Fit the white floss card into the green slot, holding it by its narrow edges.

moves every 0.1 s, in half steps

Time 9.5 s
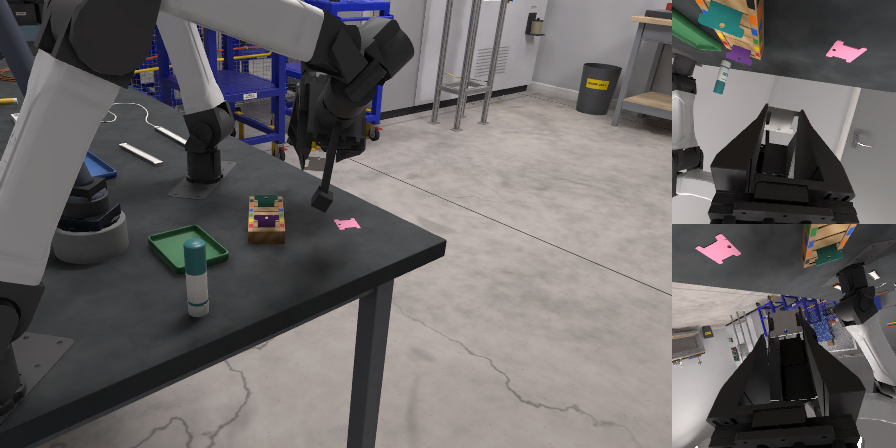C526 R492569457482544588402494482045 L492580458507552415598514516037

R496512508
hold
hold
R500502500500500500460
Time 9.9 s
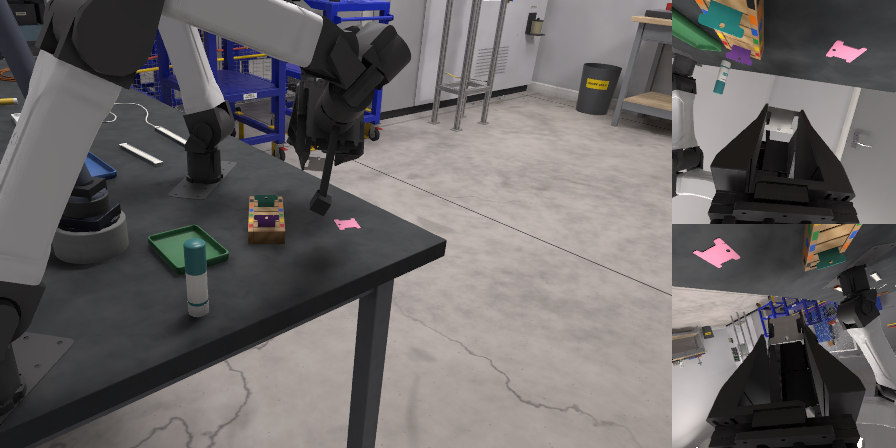C526 R492570458482545588402494483045 L492580458507552415598514516037

R500502500500500500460
R501502502500500500463 L499498498
hold
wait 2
L499498498497500500523
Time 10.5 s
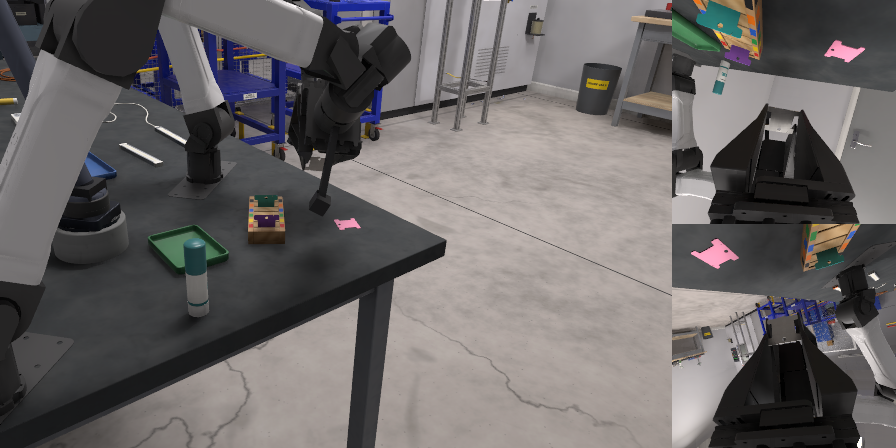C526 R491570457481544588402493482037 L492580458507552415598514517037

hold
hold
hold
L501494507
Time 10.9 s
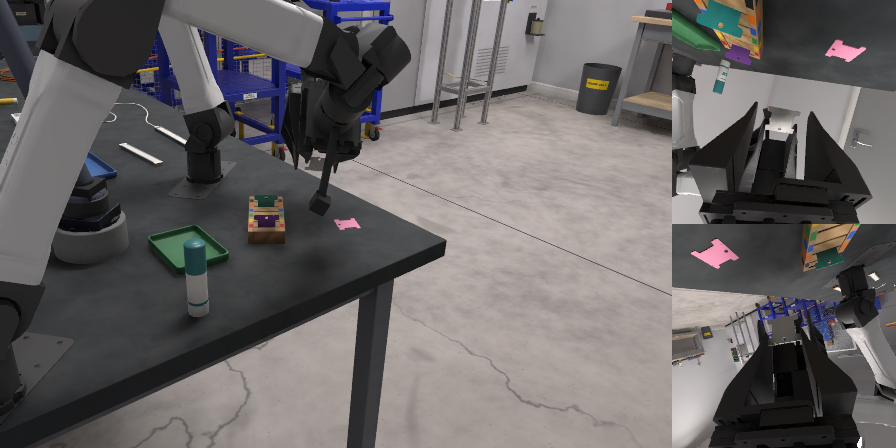C526 R491570457481544588402493482037 L492579458507551414598514517060

L505486525502500499500
R497504505493502501500 L518472550503500495500
R485510510482504500500 L539456572504502489500
R468518511466506497500 L556446586503502482500
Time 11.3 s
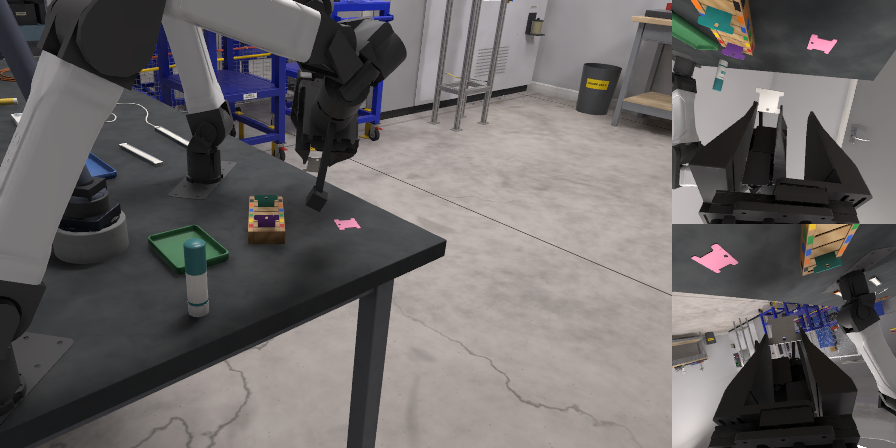C526 R490571458482549586402493483037 L496575466509553415598510517060

R450526508451508494500 L566442591503500479500
R439528499440506490500 L561448585503500479500
R434526487436504486500 L553458573505500481500
R438524479442502484500 L541472555503500485500
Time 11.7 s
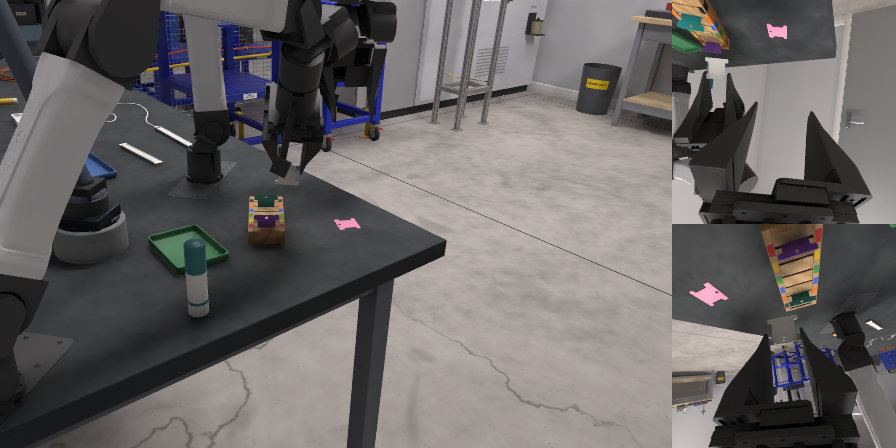C526 R478576458489580560401494489037 L509565483517554417598494517060

R448524476452500483500 L529482538501500489500
R465526477464500486500 L518488524502500493500
R480526485478498490500
R491522492
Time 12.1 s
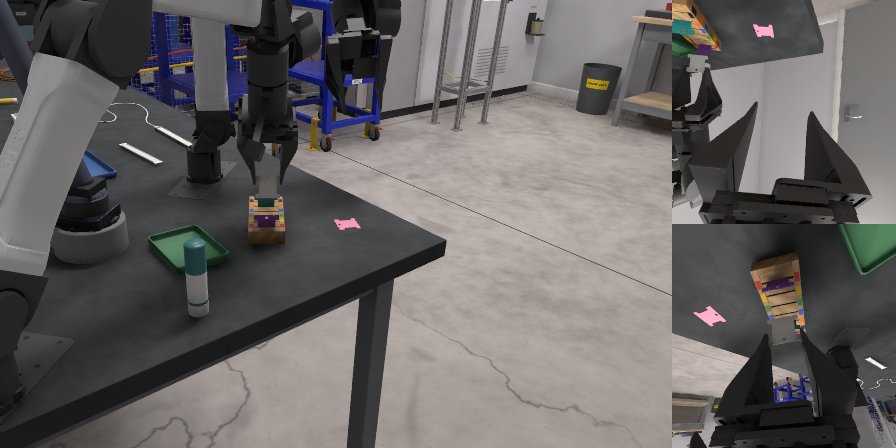C526 R472581454495591541401500489037 L512563487519554418598490517060

R496514498496500498500
R499506498
hold
hold
R499506511513500503500
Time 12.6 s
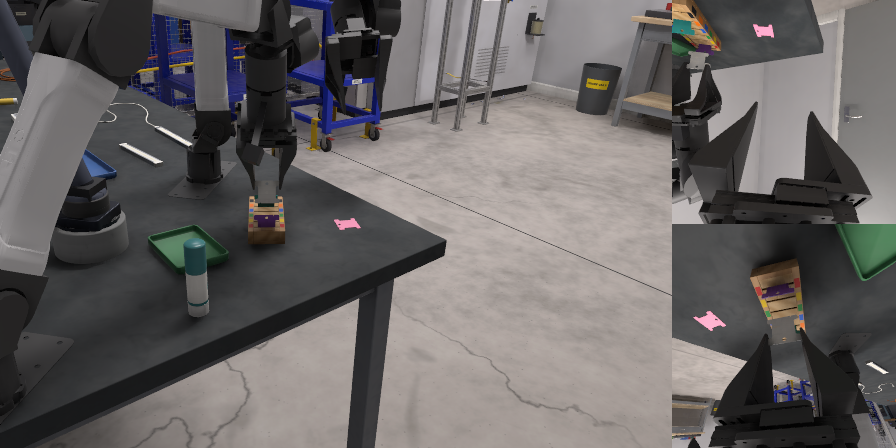C526 R471582454496591540401500489037 L512563487519554418598490517060

R497512518522500505500
R496518517519500505500
R498520510
R498518504
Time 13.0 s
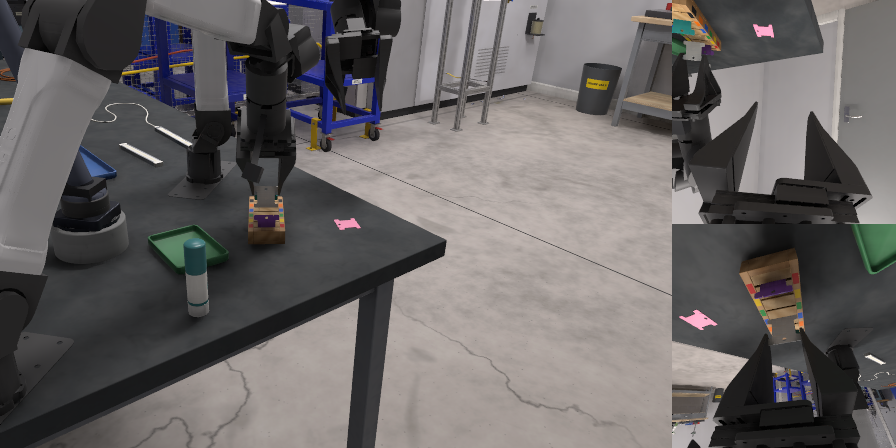C526 R471585457494587549401499489037 L512563487519554418598490517060

R500512503
hold
hold
R500502500
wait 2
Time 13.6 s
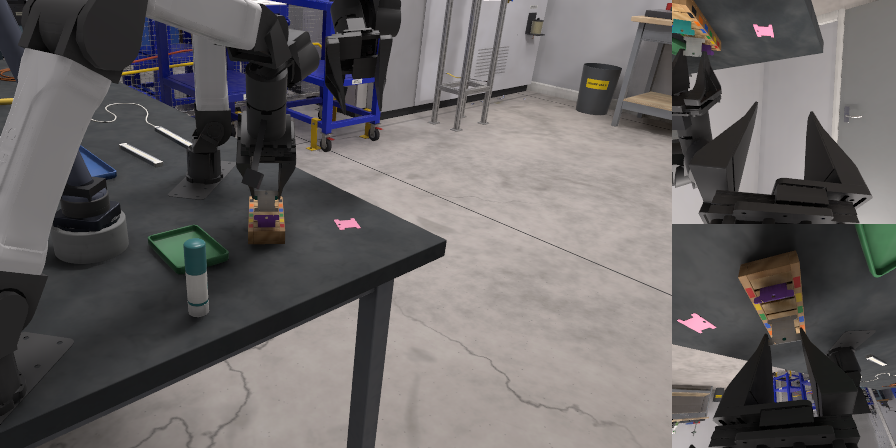C526 R471587457494587550401499489037 L512563487519554418598490517060

R500504500503500500500
R500506497
hold
R500502500
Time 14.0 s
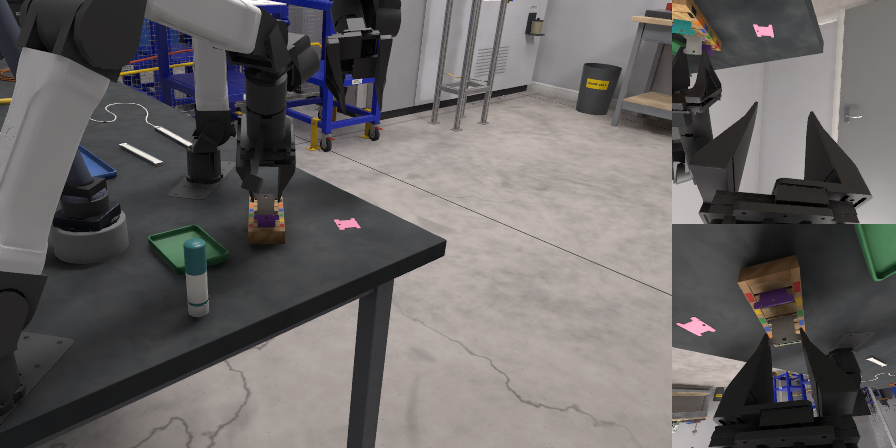C526 R471588456494586550401499489037 L512563487519554418598490517060

hold
hold
R500502500
R503504500
R501506502
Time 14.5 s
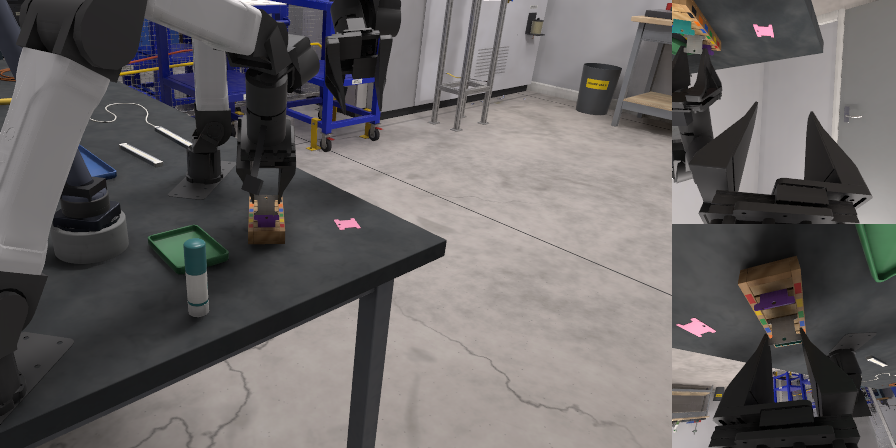C526 R471588457494586551401499489037 L512563487519554418598490517060

R501508502
hold
hold
hold
R498510501
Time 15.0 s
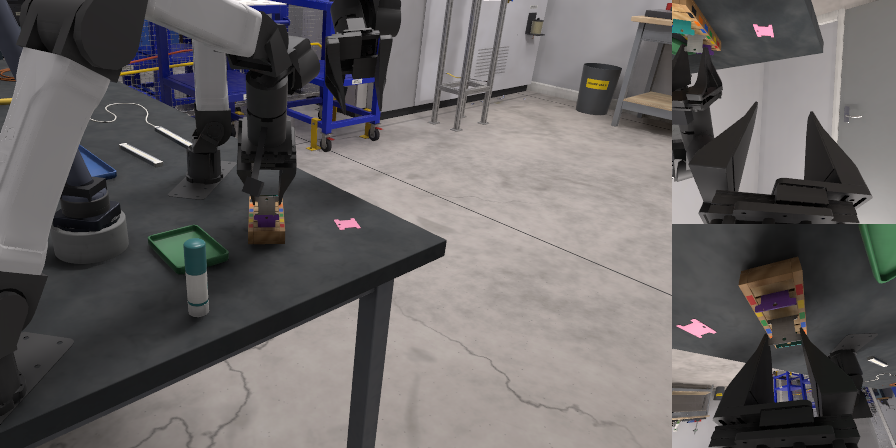C526 R471589457494586551401499489037 L512563487519554418598490517060

R500516503
R500518503
R498514504
R500512503
